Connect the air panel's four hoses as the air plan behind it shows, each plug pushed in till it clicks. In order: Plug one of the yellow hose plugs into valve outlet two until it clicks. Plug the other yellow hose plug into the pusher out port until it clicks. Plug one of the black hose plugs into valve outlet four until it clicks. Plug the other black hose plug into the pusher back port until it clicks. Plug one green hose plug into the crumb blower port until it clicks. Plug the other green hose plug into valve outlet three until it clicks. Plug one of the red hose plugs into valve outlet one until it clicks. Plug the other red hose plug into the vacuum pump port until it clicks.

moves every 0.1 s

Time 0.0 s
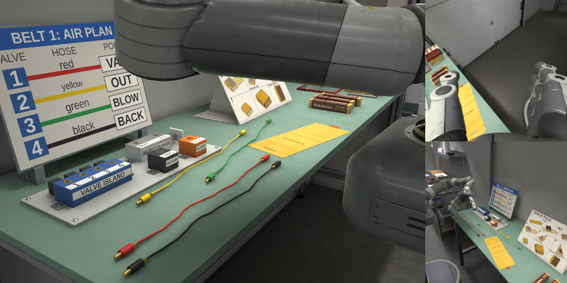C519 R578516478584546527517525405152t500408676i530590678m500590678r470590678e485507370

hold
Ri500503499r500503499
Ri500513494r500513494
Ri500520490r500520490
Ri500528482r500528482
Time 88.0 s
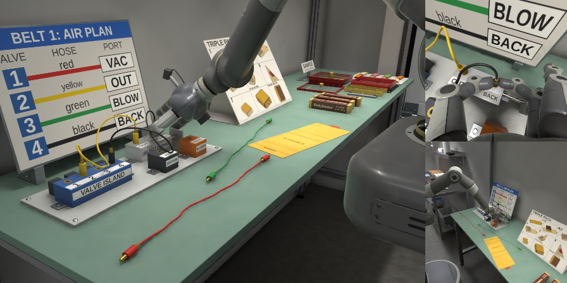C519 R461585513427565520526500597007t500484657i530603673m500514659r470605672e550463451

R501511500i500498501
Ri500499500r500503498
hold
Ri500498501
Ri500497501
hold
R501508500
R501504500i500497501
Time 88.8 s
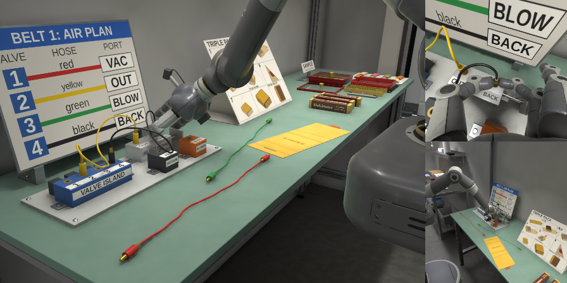C519 R461585513427565520526500597007t500484657i530597675m500514659r470605672e550463451

R501501500
R501499500
R500498500
R500498500
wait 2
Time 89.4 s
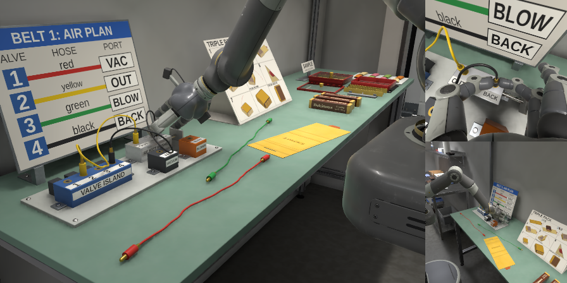C519 R461585513427566519526500597007t500484657i530595676m500514660r470605672e550463450

hold
R500498500
R500496500
hold
hold
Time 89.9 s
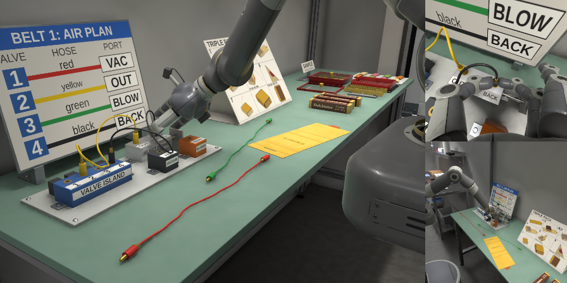C519 R461584513427566519526500597007t500484657i530595676m500513660r470605672e550462450

R500497500t500520488r500503498
R500498500t500515491i500506497m500476484r500505496
Rt500503497i500517491m500492494r500514490
Rt500494501i500523487m500506500
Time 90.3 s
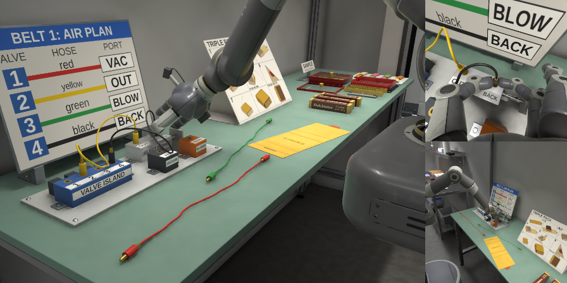C519 R461584513427566519526500597008t500483657i530605671m500514660r470610669e550463450

Rt500492501i500520487m500509500
Rt500493501i500514489m500510501r500505496
Rt500495500i500509493m500506501r500505496
Rt500498500m500501500r500505496
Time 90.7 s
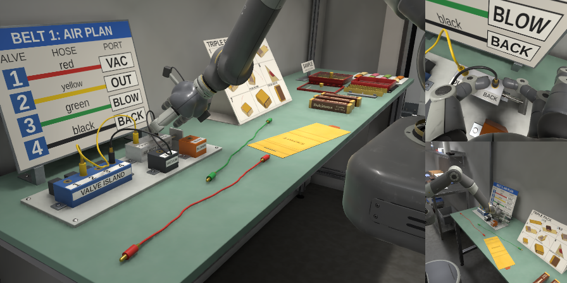C519 R461584513427565520526500597024t500476658i530624658m500523660r470619662e550462450

hold
Rt500501500r500505495
Rt500501500
R501502500
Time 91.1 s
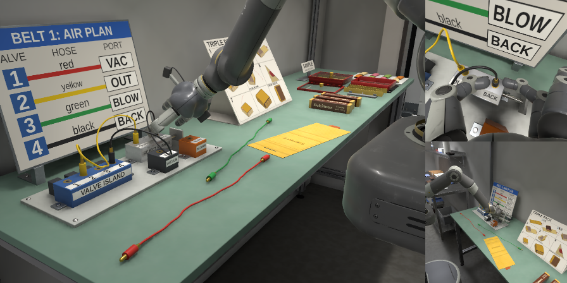C519 R461584513427566519526500597023t500476658i530624658m500522660r470624658e550462450

hold
R500501500
hold
hold
R506492498
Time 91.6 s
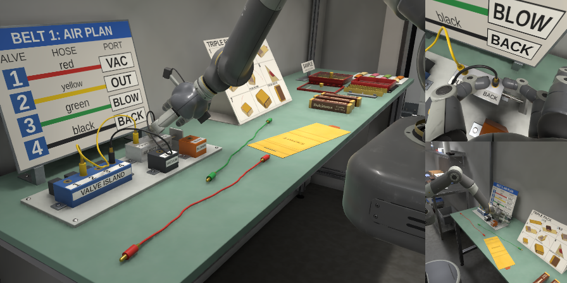C519 R461584513427566519525500597023t500476658i530624658m500522660r470625657e550463450

R513483496
R518476495500502498500
R519476493499505495500
R516481488497510490500
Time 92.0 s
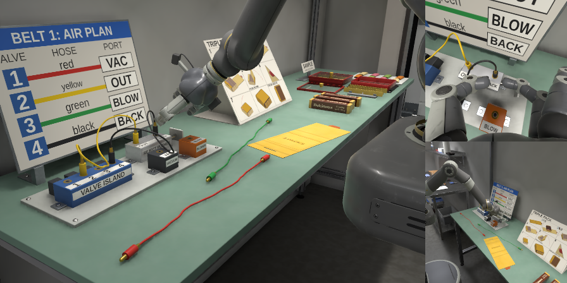C519 R469575511432569523531499595023t500476658i530624658m500522660r470625656e553453444

R514488484495514487500
R510493485495514487500
R508497489496513489500
R507499490496512490500
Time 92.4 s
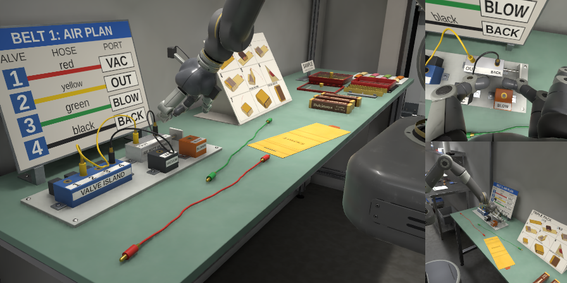C519 R474572505450581529550499587023t500476658i530624658m500522660r470625656e546443430

R506500490496511490500
R504499490496511490500e466498467
R504499490495511490500e467501468
R506500490493513489500e465506468
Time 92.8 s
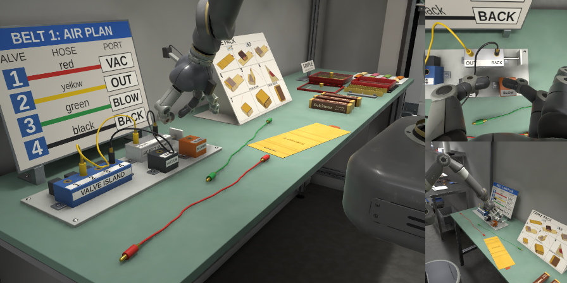C519 R477572500466589530564498577023t500476658i530624658m500522660r470625656e533442417

R506500489492515488500e465510470
R506500488491516488500e466513473
R507501488490517488500e467517478
R507501488489518488500
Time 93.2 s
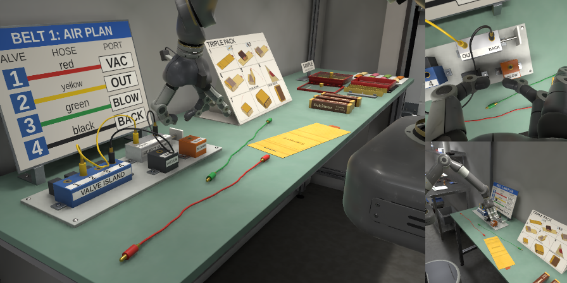C519 R481572495488597521580497559023t500476658i530624658m500522660r470625656e520447406

R507500489488518488500
R507501489487518490500
R507502489486518491500
R508502489485518492500
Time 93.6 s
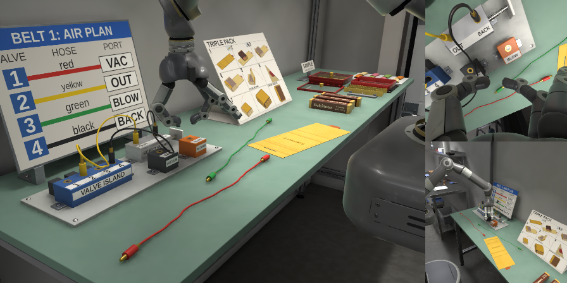C519 R484573489505600503593494536023t500476658i530624658m500522660r470625656e511455405

R508502489485518493500
R508503489485517494500
R509503489484517495500
R509504489484518497500
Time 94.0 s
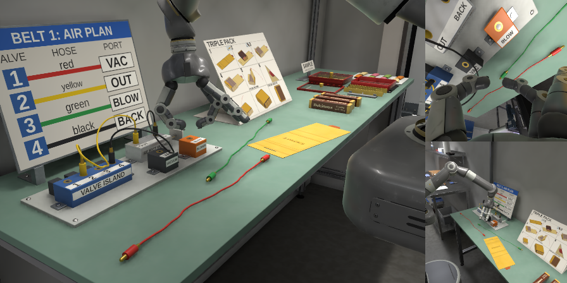C519 R488573484510597478599492511023t500476658i530624658m500522660r470625656e510462413

R509504489484518498500
R510505487484518499500
R511506487484518500500
R511507487484518501500
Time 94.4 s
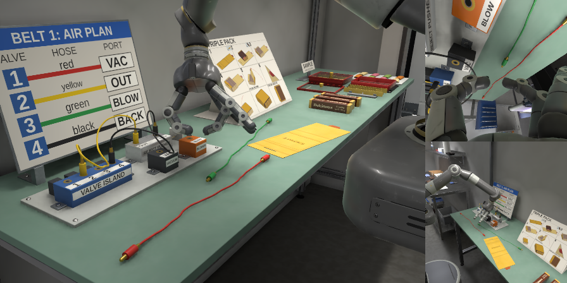C519 R492576477501589455599491485023t500476658i530624658m500522660r470625656e512467423

R512508486484518502500
R512509486485517502500
R511511487487515503500
R510512489490511503500
